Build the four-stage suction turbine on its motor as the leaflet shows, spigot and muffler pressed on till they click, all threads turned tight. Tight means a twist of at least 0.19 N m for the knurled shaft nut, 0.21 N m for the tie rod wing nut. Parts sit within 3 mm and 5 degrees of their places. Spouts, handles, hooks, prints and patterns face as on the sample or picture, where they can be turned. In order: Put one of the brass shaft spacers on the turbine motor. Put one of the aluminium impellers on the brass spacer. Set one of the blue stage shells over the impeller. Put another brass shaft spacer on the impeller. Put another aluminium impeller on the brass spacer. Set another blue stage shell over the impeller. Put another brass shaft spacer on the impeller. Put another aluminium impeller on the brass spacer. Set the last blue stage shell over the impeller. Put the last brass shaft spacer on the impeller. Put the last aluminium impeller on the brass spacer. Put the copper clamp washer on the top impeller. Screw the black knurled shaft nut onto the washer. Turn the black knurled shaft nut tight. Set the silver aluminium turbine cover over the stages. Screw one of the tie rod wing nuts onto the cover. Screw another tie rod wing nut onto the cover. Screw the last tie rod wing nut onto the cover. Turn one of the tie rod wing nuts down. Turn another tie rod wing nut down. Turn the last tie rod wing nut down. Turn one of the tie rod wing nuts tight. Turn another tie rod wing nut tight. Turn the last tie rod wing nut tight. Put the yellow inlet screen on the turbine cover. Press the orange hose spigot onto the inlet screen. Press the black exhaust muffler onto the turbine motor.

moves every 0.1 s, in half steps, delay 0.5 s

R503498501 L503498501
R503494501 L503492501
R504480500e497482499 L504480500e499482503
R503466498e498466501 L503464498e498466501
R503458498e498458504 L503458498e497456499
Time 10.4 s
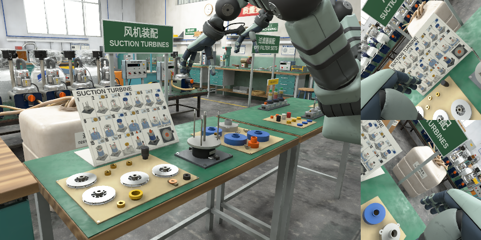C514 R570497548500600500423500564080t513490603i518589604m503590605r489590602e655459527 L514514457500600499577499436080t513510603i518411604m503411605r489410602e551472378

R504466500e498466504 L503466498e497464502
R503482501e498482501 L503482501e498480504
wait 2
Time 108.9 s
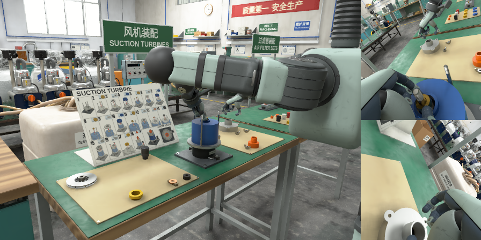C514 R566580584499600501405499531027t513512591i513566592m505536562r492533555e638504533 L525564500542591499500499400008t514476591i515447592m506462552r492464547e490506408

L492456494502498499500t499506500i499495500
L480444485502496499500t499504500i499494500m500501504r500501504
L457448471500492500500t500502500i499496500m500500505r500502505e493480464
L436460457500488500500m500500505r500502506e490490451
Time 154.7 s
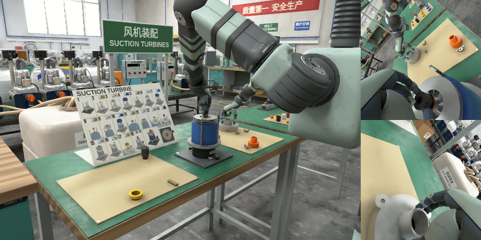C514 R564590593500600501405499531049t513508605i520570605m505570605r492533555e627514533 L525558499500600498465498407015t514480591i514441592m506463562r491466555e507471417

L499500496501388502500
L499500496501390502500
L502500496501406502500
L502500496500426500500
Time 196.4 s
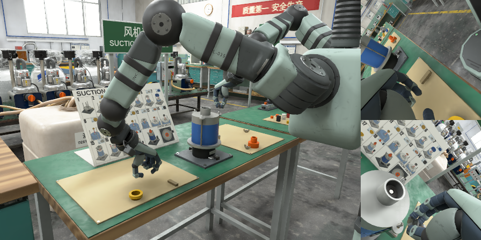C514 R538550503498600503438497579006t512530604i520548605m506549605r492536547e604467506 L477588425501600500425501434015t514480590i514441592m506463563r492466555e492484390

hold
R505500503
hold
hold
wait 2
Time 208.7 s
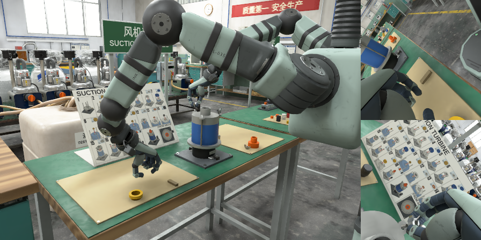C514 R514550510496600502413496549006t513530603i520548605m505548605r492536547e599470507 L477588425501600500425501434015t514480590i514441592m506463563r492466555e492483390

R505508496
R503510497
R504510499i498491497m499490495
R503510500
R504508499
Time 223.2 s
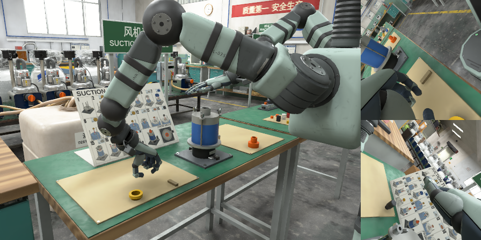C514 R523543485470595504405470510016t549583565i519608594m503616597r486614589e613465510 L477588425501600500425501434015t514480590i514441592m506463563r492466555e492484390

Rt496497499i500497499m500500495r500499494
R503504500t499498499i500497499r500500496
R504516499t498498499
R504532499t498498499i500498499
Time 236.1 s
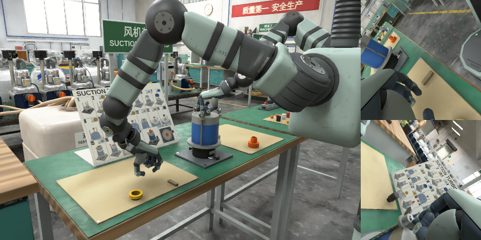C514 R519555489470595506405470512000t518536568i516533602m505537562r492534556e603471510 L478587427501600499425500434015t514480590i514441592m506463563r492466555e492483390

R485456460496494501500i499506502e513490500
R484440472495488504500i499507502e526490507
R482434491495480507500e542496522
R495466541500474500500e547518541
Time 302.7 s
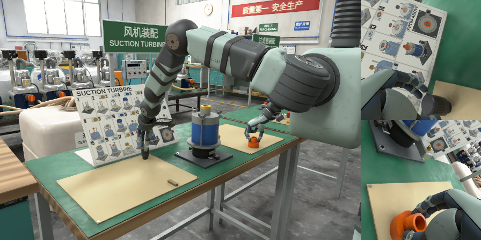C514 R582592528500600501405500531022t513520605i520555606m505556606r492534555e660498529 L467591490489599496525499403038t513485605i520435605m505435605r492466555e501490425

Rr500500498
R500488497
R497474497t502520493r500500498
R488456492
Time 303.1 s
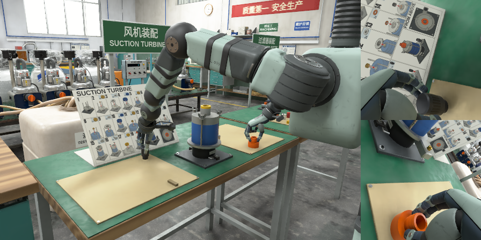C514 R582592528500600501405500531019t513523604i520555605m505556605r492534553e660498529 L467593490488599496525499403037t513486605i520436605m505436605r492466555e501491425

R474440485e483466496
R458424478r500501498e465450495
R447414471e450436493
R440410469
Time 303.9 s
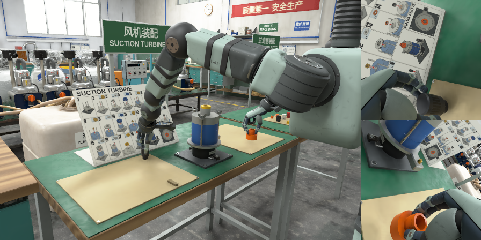C514 R577580526500600501405500531019t513523604i520554605m505555605r492534549e658491527 L467593490488599496525499403037t513486605i520436605m505436605r492466555e501491425

R433418467
R427424462
R421436459501500502500
R415454457e419476466
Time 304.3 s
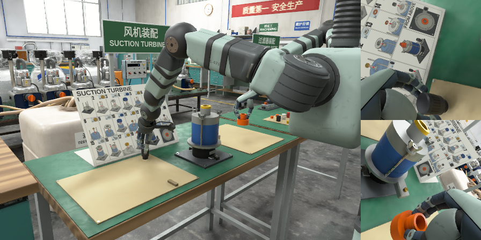C514 R564562519500600501405500531019t513523604i520554605m505555605r492535547e646476523 L467593490488599496525499403037t513486605i520436605m505436605r492466555e501491425

R410470455e411490468
R416486458
R427496462
R449500473
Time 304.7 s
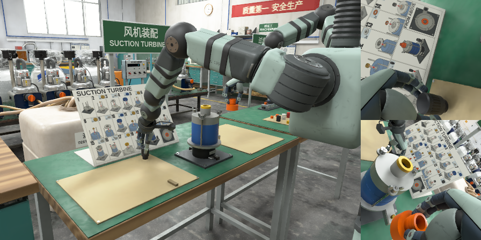C514 R550545512500600500405500531019t513523604i520555605m505555605r492536547e635464515 L467593490488599496525499403037t513486605i520436605m505436605r492466555e501491425

R470500483
R488500492
hold
hold
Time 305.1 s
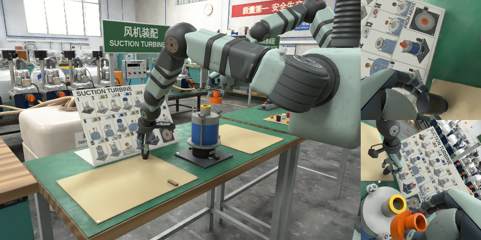C514 R531538503500600500405500531019t513523604i520555605m505555605r492536547e618460507 L467593489488599496525499403037t513486605i520436605m505436605r492466555e501491425

hold
hold
hold
R506498501
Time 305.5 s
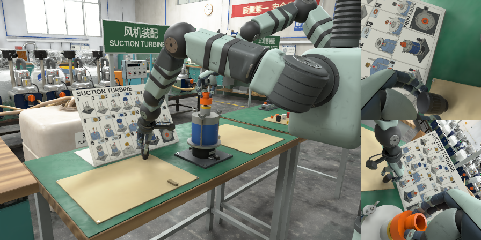C514 R523539499499600500405499530019t513523604i520555605m505555605r492536547e610460504 L467593489488599496525499403037t513486605i520436605m505436605r492466555e501491425

hold
hold
R503498500
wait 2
R503500497
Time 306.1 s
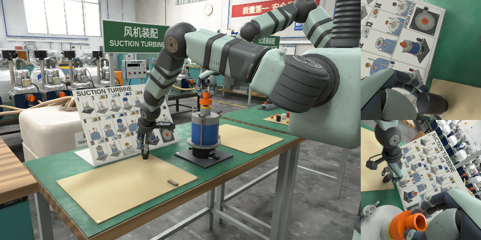C514 R523539499499600500405499530019t513523604i520555605m505555605r492536547e610460504 L467593489488599496525499403037t513486605i520436605m505436605r492466555e501491425

R502504496
R502508496
R503510497
R503510497
R502510499
R503510500
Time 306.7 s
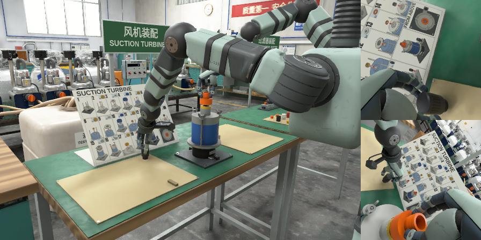C514 R524539499499600500405499530019t513523604i520555605m505555605r492536547e611460504 L467593489488599496525499403037t513486605i520436605m505436605r492466555e501491425

R503508500
R504508499
R503508497
R502508499
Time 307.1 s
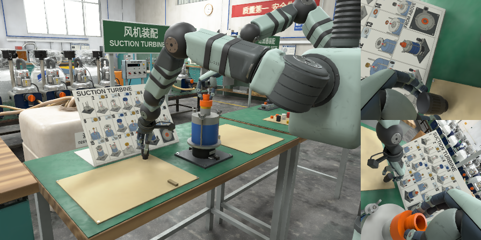C514 R524541499499600500405499530019t513523604i520555605m505555605r492536547e610461504 L467593489488599496525499403037t513486605i520436605m505436605r492466555e501491425

R503510500
R503508500
hold
hold
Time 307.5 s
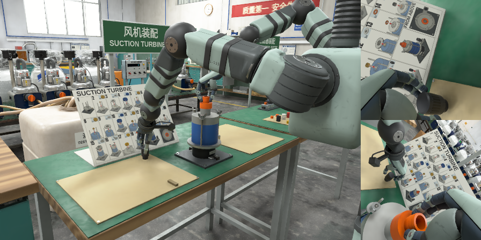C514 R524543499499600500405499530019t513523604i520555605m505555605r492536547e609462505 L467593489488599496525499403037t513486605i520436605m505436605r492466555e501491425

Rt504529488i498485495m499485493
R504506499t504532486i498483494m499483492
R504510499i498482494m499482492r500501500
R503514500t504533485m500483492
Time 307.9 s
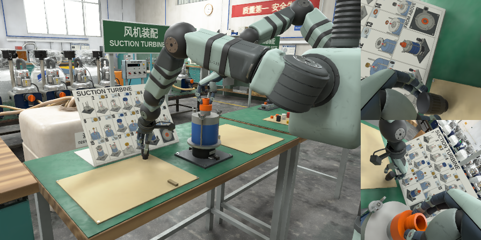C514 R523545499499600500405499530019t513523604i520554605m505555605r492536547e608462505 L467593489488599496525499403037t513486605i520436605m505436605r492466555e501491425

R503518500500500500500
R504524499i497484494
R504528499
R503532500
R504536499i497483493m499484493
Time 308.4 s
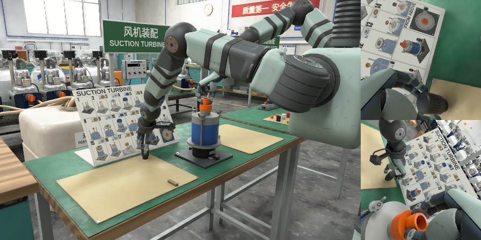C514 R523545499498600500405498530018t513523604i520554605m504554605r492536547e608463505 L467593489488599496525499403037t513486605i520436605m505436605r492466555e501491425

R504542499
R497502503500500500500 L498502501
hold
hold
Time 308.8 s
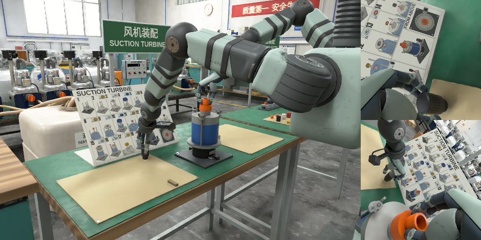C514 R523545499497600501405497531018t513523604i520553605m505554605r492537547e608463506 L467592489488599496525500403037t513486605i520436605m505436605r492466555e501491425

hold
hold
hold
R500500500500500500500
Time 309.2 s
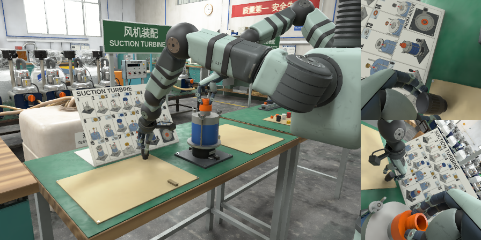C514 R523545499498600500405498531017t512523604i521553605m503553605r492537547e608463505 L467593489488599496525499403037t513486605i520436605m505436605r492466555e501492426

R503496500t504531487i497486495m501487494
R503494500t503529489i497487496m501488495
R503492500500498500500t503527490i498488496m501489495
Rt503525491m501489495
R503494500500500500500t502523492i498488496m501489495
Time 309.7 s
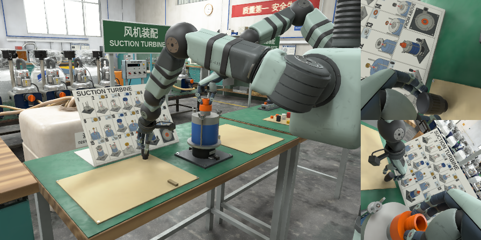C514 R523545499497600500405497531017t512522604i520552605m503552605r492537547e608463505 L467592489488599496525500403037t513486605i520436605m505436605r492466555e501491425

Rt502522493i498489496m500490495
Rt501520494i498490497m500491496
R504498499
hold
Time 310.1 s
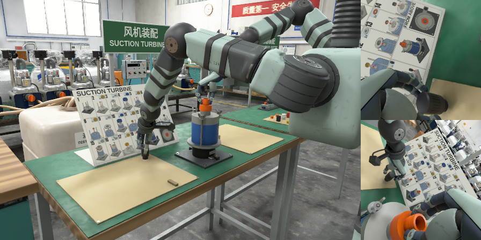C514 R523545499498600500405498530018t512522604i520553606m504553605r492537547e608462505 L467593489488599496525499403037t513486605i520436605m505436605r492466555e501491425

hold
hold
hold
hold
hold
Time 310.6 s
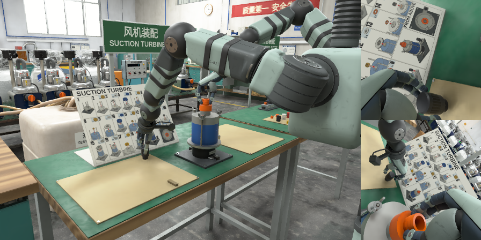C514 R523545499498600500405498530019t513522604i521553606m505554605r492537547e608462505 L467593489488599496525499403037t513486605i520436605m505436605r492466555e501491425

hold
Rt501518495 Li500501500
R502496499t501509498i499495498m500495498 Lt500496500i500504500m500504500
R502494499t500500499i500501500m500500501 Lt500493500i500505500m500505500
Rt500499500m500501500 Lt500495500i500505500m500505500
Ri500501500 Lt500495500i500506500m500505500
Ri500501500m500501499 Lt500496500i500505500m500505500
R504496499t500499500i500502500m500501500 Lt500499500i500501500m501500500
R504488499t500496500i500505500m500506500r500500501 Lt501492498i499504499m500502499r500500499
R504478499t500493500i499508500m500507500r500499504 Lt502483495i498507497m500506497r500500497
R507472502t500496500r500497505 Lt502479493i498511497m499509496
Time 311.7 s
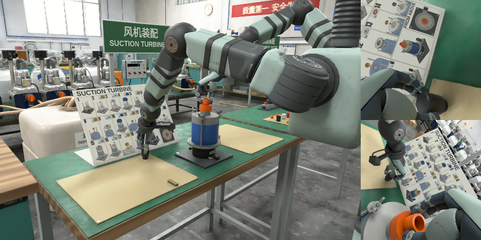C514 R523544499498600500405498530022t513520604i521555606m505555606r492537547e608462505 L467593489488599496525499403028t513481605i520440605m505440605r492466555e501491425

R513474510t500499500i499504500r500498506
R530480527r500499505 Lt501487497i499510498m500506498r500500498
R549488543 L503496500r500500498
R568494560i500499500r500500502 L503486500r500500498
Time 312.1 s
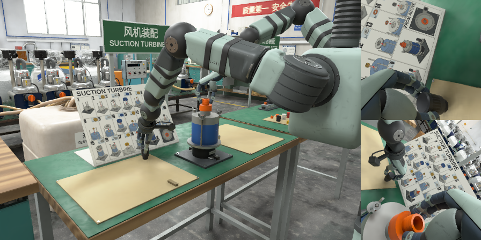C514 R523543499498600500405498530026t513519605i521557606m505557606r492537547e609462505 L467593489488599496525499403025t513480605i520442606m505443605r492466555e501491425

R580496571 L507472499r500500498
R585498577 L515450496500496500500
R585498575e586524535 L525430492500490500500t501485496m500505499r500499498
R585500575e585530531 L538414489500482500500
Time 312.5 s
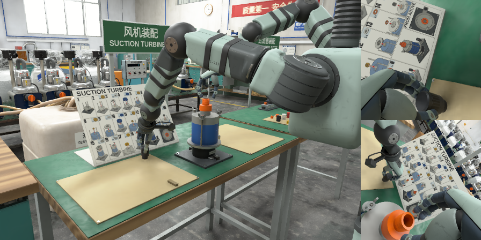C514 R526538502498600500405498530035t513515605i520563606m505563606r492534553e614460505 L467593489488599496525499403022t513478604i520442606m505444604r492466552e501491425

R584498576e583532522 L547408487500472500500
R584500576500500497500e578532516 L548408486500466500500r500499499
R583498574 L545412486500462500500t502484496m500506498r500499499
R575496568 L541416487500460500500t502485496
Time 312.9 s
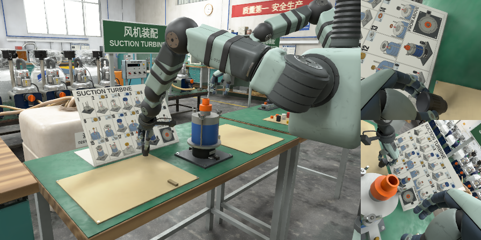C514 R541537516498600501405498530035t513515605i520563606m505563606r492534555e630461512 L468588489488599496525499403023t513479604i520443605m505444604r492466550e502486424

R563494557 L541420487500460500500r500499499
R543492539 L541420487499460498500
R525490521 L543418485499462498500
R511492507 L544412484500464500500
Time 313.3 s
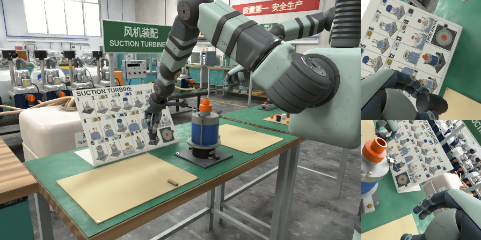C514 R558537532499600501405499530034t513515605i520562606m505563606r492534555e649467517 L476570487489599494542499409023t512479604i520443605m505444605r492465548e510470421

L546412483500466500500
R500498497 L543416485500474500500
L537428488500484500500
L526448491500492500500
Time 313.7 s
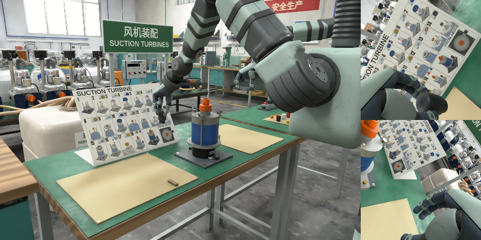C514 R571537545499600501405499531034t513515605i520562606m505563606r492534555e661472517 L485553485491599491566499425023t512479604i520443606m505444605r492464547e523457419

L515466493
L506484495
L502494496
hold
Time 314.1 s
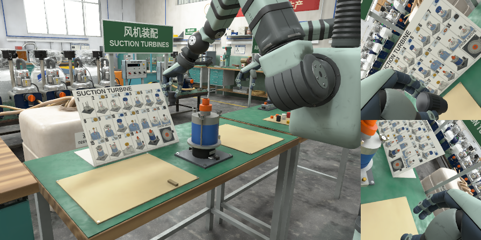C514 R573536546500600501405499531034t513515605i520562606m505563606r492534555e662473517 L494535482493599489582499442023t512479604i520443606m505444605r492463547e537449416

hold
hold
hold
R499498496
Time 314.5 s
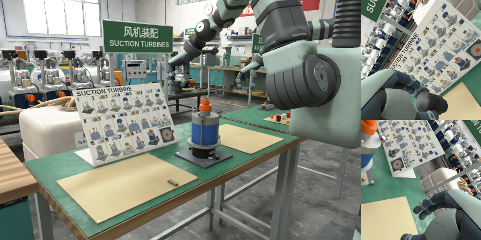C514 R573536547500600501405499531034t513515605i520562606m505563606r492534555e661473517 L498527481493599488584500445023t512479604i520443606m505444605r492463547e542446412

R498496494 L499500496
hold
R499498496
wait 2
B500497500
B500488500
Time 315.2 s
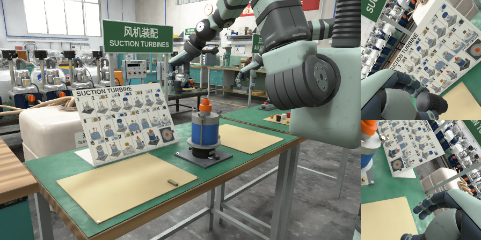C514 R573536546500600501405499531034t513515605i520562606m505563606r492534555e661472517 L498527481493599488584499445023t512479604i520443606m505444605r492463547e542446412

B500474501
B500461501
B500452501
B500448500
B500448501
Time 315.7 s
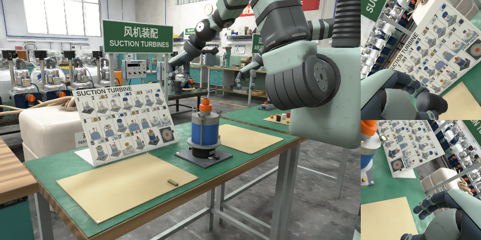C514 R573536546500600501405499531034t513515605i520562606m505563606r492534555e661472517 L498527481493599488584499445023t512479604i520443606m505444605r492463547e542446413

B500452501
B500461501
B500473500
B500486500
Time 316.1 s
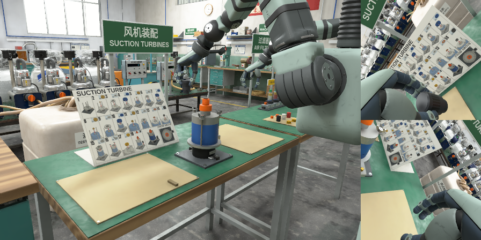C514 R582536556500600501405499530034t513515605i520562606m505563606r492534555e672473527 L507527490493599489584499445023t512479604i520443606m505444605r492463547e553446422

hold
hold
hold
hold
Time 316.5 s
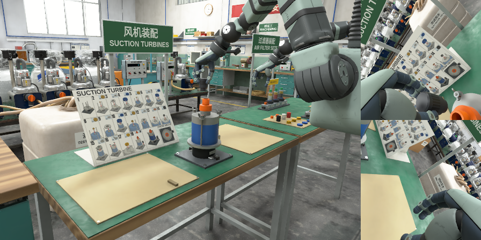C514 R597536570499600501405499530034t513515605i520562606m505563606r492534555e686472541 L523527504493599488584499446023t512479604i520443606m505444605r492463547e567446435

hold
hold
Lt503485496m500505498
hold
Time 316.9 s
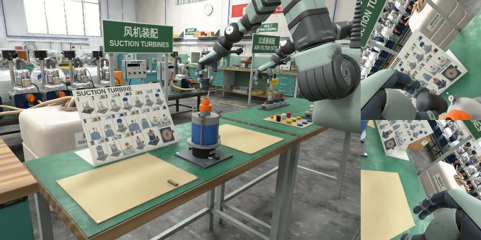C514 R599536572500600501405499530034t513515605i520562606m505563606r492534555e688472543 L525527506493599488584499446023t512479604i520443606m505444605r492463547e569446438

hold
hold
L506506501
L509518505
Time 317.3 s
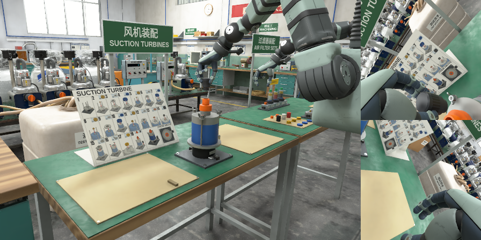C514 R600536572500600501405499530034t513515605i520562606m505563606r492534555e688472543 L525527507493599488584499446023t512479604i520443606m505444605r492463547e570446438

L516538513
L522554518
L530572524502500499500
L534582529
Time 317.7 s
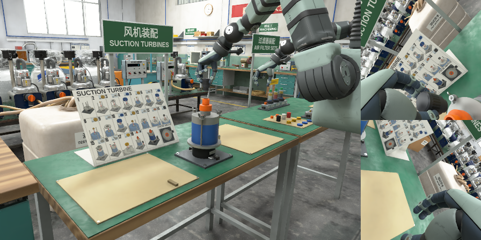C514 R599536572500600501405499530034t513515605i520562606m505563606r492534555e688472543 L525527506493599488584499446023t513479604i520443606m505444605r492463547e570446438

L536588528503500500500
L536590528
L530592524503500500500
L524590519e484558560
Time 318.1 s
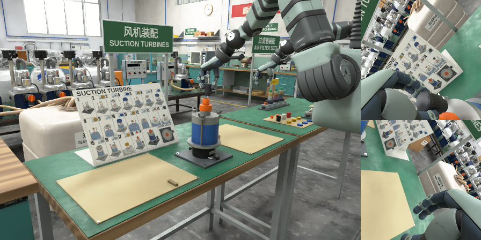C514 R599536572500600501405499530034t513515605i520562606m505563606r492534555e688472543 L528534509493599488584499446023t513479604i520443606m505444605r492463547e569448443

L513576510e469556544
L507560502502500499500e463548531
L502542499e470536520
L500526497e479526512
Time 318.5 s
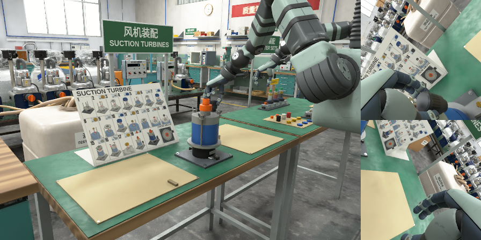C514 R599536572500600501405499530034t513515605i520562606m505563606r492534555e688472543 L535552515493599489584500446023t513479604i520442606m505444605r492463547e569456456

L502512496t501485496m500504499e489516506
hold
hold
hold
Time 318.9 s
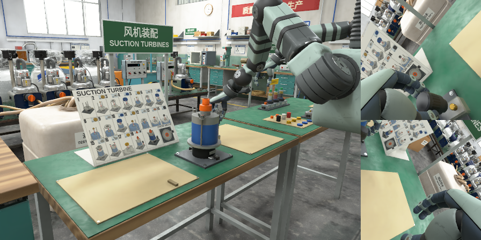C514 R599536572500600501405499530034t513515605i520562606m505563606r492534555e688472543 L539569519494599490584500446023t513479604i520442606m505444605r492463547e565467466

hold
L497502497
L497504497
L500508497
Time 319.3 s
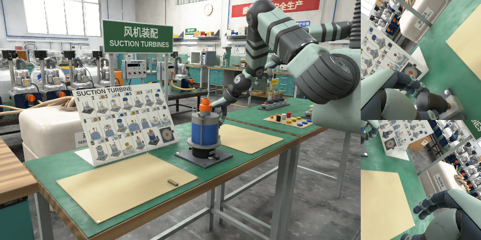C514 R599536572500600501405499530034t513515605i520562606m505563606r492534555e688472543 L539572519494599491584500446023t513479604i520442606m505444605r492463547e562470467

L500510497
L500510497
L500510497
L500510497
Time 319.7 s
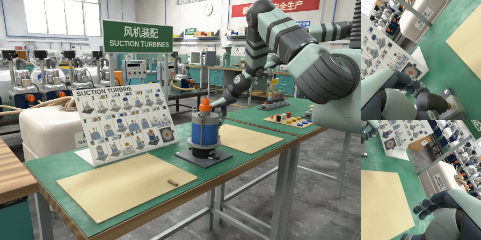C514 R599536572500600501405499530034t513515605i520562606m505563606r492534555e688472543 L539573518494599491584500446023t513479604i520442606m506444605r492463547e562470467

L500510497
hold
hold
hold
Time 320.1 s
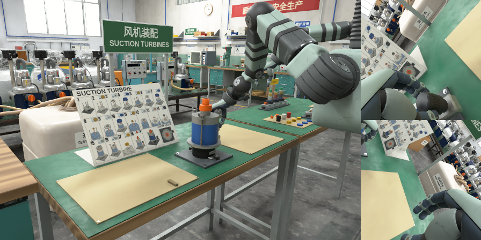C514 R599536572500600501405499530034t513515605i520562606m505563606r492534555e688472543 L539575518494599490584500446023t513479604i520442606m506444605r492463547e562471468

L500502497t502478493i498514496m499509497
L500506497t503471488i498517494m499512495
L500510497t504470488
L500514497t505467485i497519493m500514495e487516506
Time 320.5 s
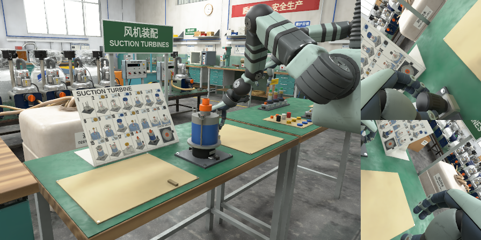C514 R599536572500600501405499530034t513515605i520562606m505563606r492534555e688472543 L539576518494599491584500446023t513479604i520442606m506444605r492463547e561473469

L500518497t506464482i497521492m500515494e481520505
L500522497t507460479i497523491m500517493e481524505
L500526497t507461479i497522492m499519491e485524507
L502530496
L500534497
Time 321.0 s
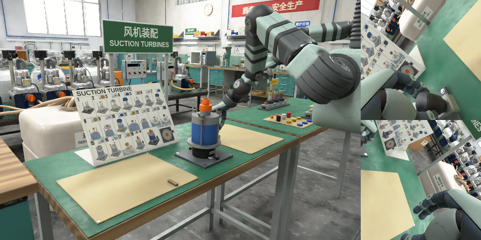C514 R600536572499600501405499530034t513515605i520562606m505563606r492534555e688472543 L539577519493599491584501446021t512478604i520443605m505445605r492463547e561473469

L499538496497500497500
L497500500500500500500
L497498500
hold
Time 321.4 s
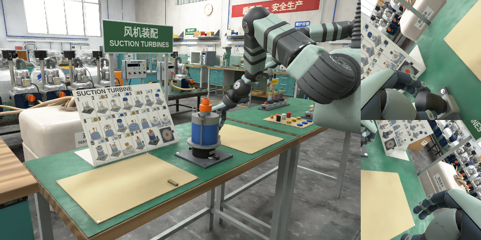C514 R600536572499600501405499530034t513515605i520562606m505563606r492534555e688472543 L539577519493599491584501446020t511478604i522444605m505445605r492463547e558475469

Lm503515492
hold
Lt509459478
Lt504470488i499514495m499513494
